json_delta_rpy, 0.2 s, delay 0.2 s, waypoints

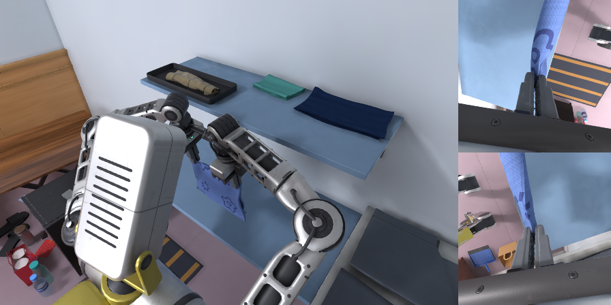R 400 22 313, 20 0 -98, 98 -2 20, 4. L 401 194 313, 21 0 -98, -98 1 -21, 4. Base. Camera -29 -334 873, 58 52 -63, 65 -76 -3

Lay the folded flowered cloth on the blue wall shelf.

{"right": {"position": {"x": -0.1, "y": 0.1, "z": 54.7}, "rotation": {"roll": -0.4, "pitch": 0.7, "yaw": 0.3}, "grip": 0.01}, "left": {"position": {"x": 0.0, "y": 0.2, "z": 54.7}, "rotation": {"roll": -0.3, "pitch": -0.1, "yaw": 0.0}, "grip": 0.01}}
